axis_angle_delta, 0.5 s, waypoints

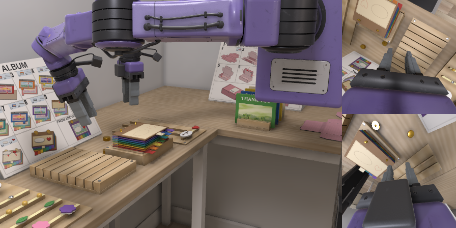R 563 -125 110, 0 0 -100, 79 -61 0, 36. L 576 97 110, -27 -28 -92, -22 95 -23, 36. Base. Camera -8 974 400, 35 -90 -26, -93 -37 1

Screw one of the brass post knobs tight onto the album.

right position: 2.1 11.1 -0.6; rotation: 0.00 0.00 -1.00 52.7
left position: -0.2 2.9 1.8; rotation: -0.53 0.63 0.56 67.1
base: 0.0 0.0 0.0
